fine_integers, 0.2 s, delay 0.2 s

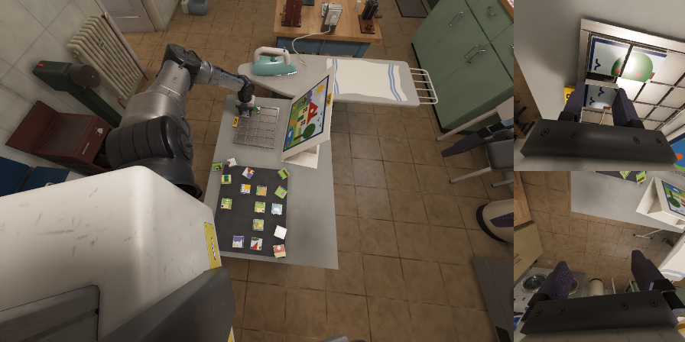R 499 43 588, 0 0 -100, 0 100 0, 94. L 284 704 44, -4 1 -100, 91 -40 -4, 45. Base. Head 75 69. Camera 174 54 814, 9 35 -93, 97 -26 0
49919,4273,58843,1,31409,20,9400,28373,70375,4352,-26090,-17021,415,4492,0,0,0,13089,11987

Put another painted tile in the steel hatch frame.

49921,4273,58847,6,31406,21,9400,28341,70435,2841,-26042,-16993,313,3592,-4,1,0,13089,11974
